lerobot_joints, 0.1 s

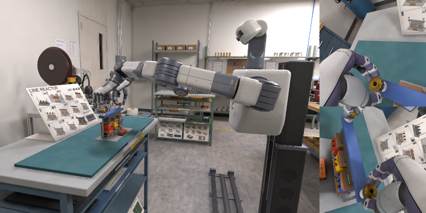R joints 84 16 -52 44 76 -77 -28, 747 -120 1031, 0 0 -100, 64 77 0, 24, tips 15 28 125, 24 66 126, 7 67 126, -10 40 66, -21 39 60. L joints 103 1 -104 41 72 -87 85, 749 91 1033, 0 -1 -100, -70 -71 0, 24, tips 15 -28 125, 24 -67 126, 6 -66 126, -10 -40 66, -22 -39 60. Torso joints 647. Base. Camera 277 977 1223, 20 -96 -18, -98 -21 2
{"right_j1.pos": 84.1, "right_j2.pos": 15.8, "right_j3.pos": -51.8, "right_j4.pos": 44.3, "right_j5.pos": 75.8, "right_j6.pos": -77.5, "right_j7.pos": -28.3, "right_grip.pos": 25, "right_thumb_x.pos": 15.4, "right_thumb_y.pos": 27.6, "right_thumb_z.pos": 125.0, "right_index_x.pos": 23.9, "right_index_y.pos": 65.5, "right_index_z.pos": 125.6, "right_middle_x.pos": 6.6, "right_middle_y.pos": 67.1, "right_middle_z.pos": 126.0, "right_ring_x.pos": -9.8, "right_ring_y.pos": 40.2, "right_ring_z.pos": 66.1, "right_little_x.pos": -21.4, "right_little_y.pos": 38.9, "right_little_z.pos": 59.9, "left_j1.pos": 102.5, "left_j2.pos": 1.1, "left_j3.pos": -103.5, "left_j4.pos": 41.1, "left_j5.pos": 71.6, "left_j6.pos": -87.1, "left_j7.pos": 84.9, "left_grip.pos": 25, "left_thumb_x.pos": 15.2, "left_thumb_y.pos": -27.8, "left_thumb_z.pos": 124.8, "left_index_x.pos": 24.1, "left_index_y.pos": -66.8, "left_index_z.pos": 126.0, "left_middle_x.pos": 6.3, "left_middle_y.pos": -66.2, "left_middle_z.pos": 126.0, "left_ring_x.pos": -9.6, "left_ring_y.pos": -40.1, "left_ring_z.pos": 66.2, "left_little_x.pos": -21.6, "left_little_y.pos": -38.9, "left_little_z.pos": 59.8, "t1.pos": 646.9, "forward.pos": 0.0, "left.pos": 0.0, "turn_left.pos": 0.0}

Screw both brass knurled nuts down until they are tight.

{"right_j1.pos": 83.2, "right_j2.pos": 19.4, "right_j3.pos": -56.7, "right_j4.pos": 54.9, "right_j5.pos": 68.8, "right_j6.pos": -74.0, "right_j7.pos": -5.2, "right_grip.pos": 6, "right_thumb_x.pos": 18.4, "right_thumb_y.pos": 60.6, "right_thumb_z.pos": 110.0, "right_index_x.pos": 21.9, "right_index_y.pos": 51.5, "right_index_z.pos": 119.5, "right_middle_x.pos": 5.6, "right_middle_y.pos": 51.1, "right_middle_z.pos": 118.1, "right_ring_x.pos": -9.8, "right_ring_y.pos": 40.2, "right_ring_z.pos": 63.6, "right_little_x.pos": -20.4, "right_little_y.pos": 38.9, "right_little_z.pos": 57.1, "left_j1.pos": 104.0, "left_j2.pos": 8.0, "left_j3.pos": -103.8, "left_j4.pos": 51.6, "left_j5.pos": 72.9, "left_j6.pos": -78.7, "left_j7.pos": 74.7, "left_grip.pos": 7, "left_thumb_x.pos": 19.2, "left_thumb_y.pos": -60.8, "left_thumb_z.pos": 109.8, "left_index_x.pos": 21.1, "left_index_y.pos": -50.8, "left_index_z.pos": 119.0, "left_middle_x.pos": 5.3, "left_middle_y.pos": -52.2, "left_middle_z.pos": 118.0, "left_ring_x.pos": -9.6, "left_ring_y.pos": -40.1, "left_ring_z.pos": 63.3, "left_little_x.pos": -20.5, "left_little_y.pos": -38.9, "left_little_z.pos": 57.0, "t1.pos": 647.0, "forward.pos": 0.0, "left.pos": -0.1, "turn_left.pos": 0.0}
